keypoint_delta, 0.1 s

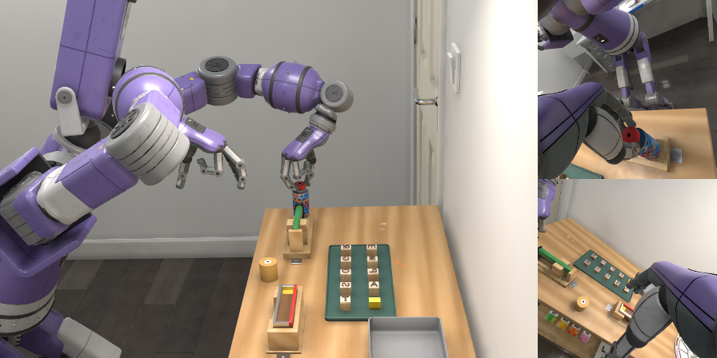R -154 541 1277, 0 100 0, 100 0 -8, 96, tips 15 -12 123, 24 105 124, 6 106 125, -10 40 66. L 22 684 1570, 0 100 0, 88 0 48, 20, tips 15 -28 124, 24 -64 125, 7 -64 125, -10 -40 63. Base. Camera 796, -3 39 92, 100 8 0

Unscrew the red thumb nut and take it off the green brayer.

R500500500t500500500i500500500m499500500r500500500 L500500500485500496515500504t501489497i499506499m500506498r500500498 B500500500
